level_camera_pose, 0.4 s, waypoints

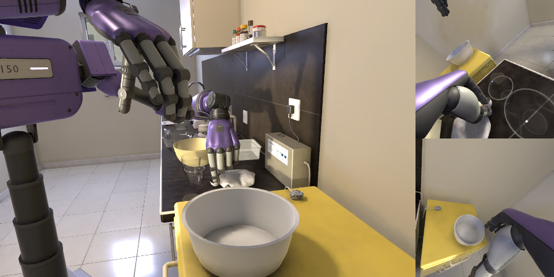R -133 74 612, 0 100 0, 81 0 -58, 168, tips 26 -18 216, 37 182 218, 7 183 219, -22 184 213, -49 181 180. L 16 432 1040, -1 100 0, -1 0 100, 0, tips 26 -70 217, 29 -94 220, 11 -76 118, -17 -71 106, -37 -70 95. Camera 1367, -1 25 97, 100 4 0
R467518403500600500581500442168t500500500i500500500m500500500r500500500l500500500 L504608510499600500499500600000t500500500i500500500m500500500r500500500l500500500

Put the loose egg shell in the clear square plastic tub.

L504601510t501492498i502510496m500499493r499498493l500499495
